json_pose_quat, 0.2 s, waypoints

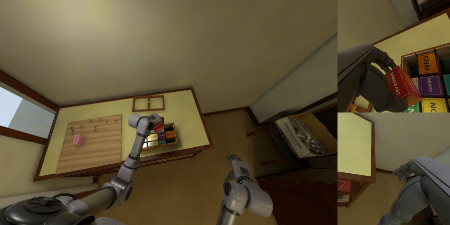R 350 -270 1103, 0 0 -100, 100 0 0, 96, tips 15 -12 123, 26 105 124, 5 106 125, -16 106 122, -40 102 103. L 475 200 1020, 0 1 -100, -84 55 0, 65, tips 15 -7 125, 24 -87 126, 5 -87 125, -12 -42 56, -28 -39 51. Base. Camera 221 22 1783, 44 16 -88, 34 -94 0
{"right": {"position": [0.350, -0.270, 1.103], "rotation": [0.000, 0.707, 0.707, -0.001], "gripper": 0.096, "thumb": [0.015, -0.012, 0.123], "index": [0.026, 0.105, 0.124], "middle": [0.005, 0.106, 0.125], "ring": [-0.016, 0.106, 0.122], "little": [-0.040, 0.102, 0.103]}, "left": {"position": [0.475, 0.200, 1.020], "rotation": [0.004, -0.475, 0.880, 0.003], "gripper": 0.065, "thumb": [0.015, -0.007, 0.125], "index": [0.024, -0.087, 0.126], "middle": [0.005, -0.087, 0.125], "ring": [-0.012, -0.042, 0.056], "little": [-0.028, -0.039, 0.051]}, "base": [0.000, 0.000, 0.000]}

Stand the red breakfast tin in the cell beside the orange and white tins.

{"right": {"rotation": [0.000, 0.708, 0.706, -0.001]}, "left": {"position": [0.503, 0.160, 1.016], "rotation": [-0.001, -0.356, 0.935, -0.001], "gripper": 0.051, "thumb": [0.016, -0.025, 0.123], "index": [0.023, -0.079, 0.126], "middle": [0.005, -0.077, 0.124], "little": [-0.027, -0.040, 0.051]}}
